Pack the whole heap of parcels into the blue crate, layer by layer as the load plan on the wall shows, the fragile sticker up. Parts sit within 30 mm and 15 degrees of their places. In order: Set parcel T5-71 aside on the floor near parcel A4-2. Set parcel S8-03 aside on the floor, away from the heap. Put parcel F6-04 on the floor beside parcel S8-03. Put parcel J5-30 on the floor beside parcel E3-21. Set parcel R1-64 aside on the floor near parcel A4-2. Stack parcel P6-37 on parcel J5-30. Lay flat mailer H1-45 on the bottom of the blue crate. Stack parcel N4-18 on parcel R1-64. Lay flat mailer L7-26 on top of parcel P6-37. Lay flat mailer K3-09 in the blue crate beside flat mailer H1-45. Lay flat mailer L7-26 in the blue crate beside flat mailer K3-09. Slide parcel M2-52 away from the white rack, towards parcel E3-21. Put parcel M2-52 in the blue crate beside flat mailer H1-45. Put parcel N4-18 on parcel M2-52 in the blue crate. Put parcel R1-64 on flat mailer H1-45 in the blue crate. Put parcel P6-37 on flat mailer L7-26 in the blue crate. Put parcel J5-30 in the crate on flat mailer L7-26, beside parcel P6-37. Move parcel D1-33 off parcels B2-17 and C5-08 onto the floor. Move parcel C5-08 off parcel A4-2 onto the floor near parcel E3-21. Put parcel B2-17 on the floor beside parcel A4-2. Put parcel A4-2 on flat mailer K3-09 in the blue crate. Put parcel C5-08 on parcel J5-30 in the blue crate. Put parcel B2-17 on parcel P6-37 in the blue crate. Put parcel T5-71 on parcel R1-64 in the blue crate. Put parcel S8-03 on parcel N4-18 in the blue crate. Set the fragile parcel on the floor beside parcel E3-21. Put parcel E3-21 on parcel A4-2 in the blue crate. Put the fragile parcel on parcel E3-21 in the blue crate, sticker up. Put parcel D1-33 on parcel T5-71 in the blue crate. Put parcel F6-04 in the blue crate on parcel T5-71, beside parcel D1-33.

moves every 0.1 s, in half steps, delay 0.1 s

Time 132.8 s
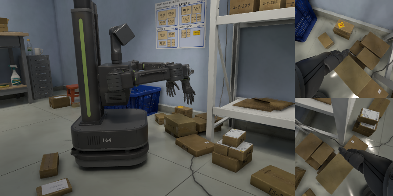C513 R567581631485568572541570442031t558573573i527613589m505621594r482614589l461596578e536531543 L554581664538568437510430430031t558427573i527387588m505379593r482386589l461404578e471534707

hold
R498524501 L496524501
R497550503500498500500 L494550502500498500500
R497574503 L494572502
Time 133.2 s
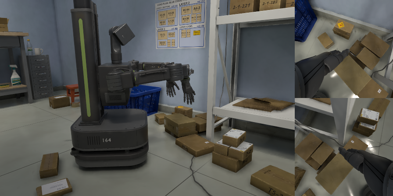C513 R567581631485568572541570442031t558573573i527613589m505621594r482614589l461596578e536531543 L554581664538568437509430430031t558427573i527387588m505379593r482386589l461404578e471534707

R497582503e500556506 L496582501e502508499
R498592501502498499500e499572504 L496592501e511510501
R498600501e496576506 L498600501e516514497
R500592500e494574508 L498590501
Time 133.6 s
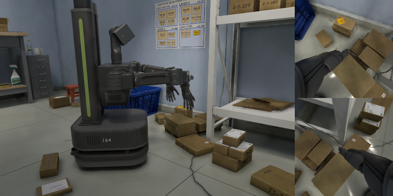C513 R567593631484568571542570442031t558573573i527613589m505621594r482614589l461596578e536539544 L553593664539568437510429430031t558427573i527387588m505379593r482386589l461404578e471536707

R498570501e492564509 L498570501
R497542499 L498542501
hold
R499508498
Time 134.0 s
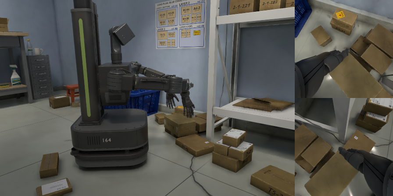C513 R567606632484568572542571443031t558573573i527613589m505621594r482614589l461596578e535549545 L553606664538568437510429430031t558427573i527387588m505379593r482386589l461404578e474537706

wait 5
L499496498
R499498498
hold
hold
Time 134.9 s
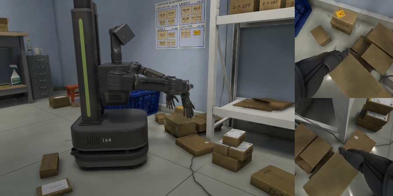C513 R567607631484568572542570443031t558573573i527613589m505621594r482614589l461596578e535550545 L553607664539568438510430430031t558427573i527387588m505379593r482386589l461404578e474537706

hold
R498526501 L500526500
R498552501e491540510 L500552500
R498566501e487554511 L500568500
R500564500e485554511 L500566500e524518496
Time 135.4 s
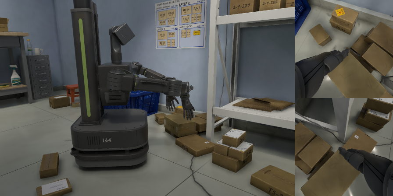C513 R566611631484568572542570443031t558573573i527613589m505621594r482614589l461596578e534552545 L553611664539568437510429430031t558427573i527387588m505379593r482386589l461404578e475538706

R499562498e487544511 L498562501
R499562498e487536513 L498562501
R497552499e487534513 L497552499
R498538501i500499500m500497502r500498502l500499500e489528510 L499538498i500503503m500504503r500502501l500501501
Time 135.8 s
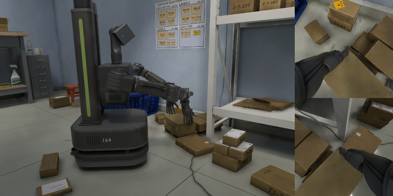C513 R567621631484568572542571443031t558573573i527613589m505621594r482614589l461596578e532559546 L553621664539568437510429430031t558427573i527387588m505379593r482386589l461404578e479540705

R497522505i500497502m500495504r501496503l500498501e489522512 L502522493i500505504m500505504r501504503l501503502
R497510509i499495504m500495504l501496503 L505510490i499505504m500507505r501504503l502505504
R494504513i499494504m500492505r501496503l501495504 L504502488i499506504m500509506r501507505l501503502
R494500513i499494504m500492505r501492505l501494504 L504500488i499508505m500508505r501507505l501506504
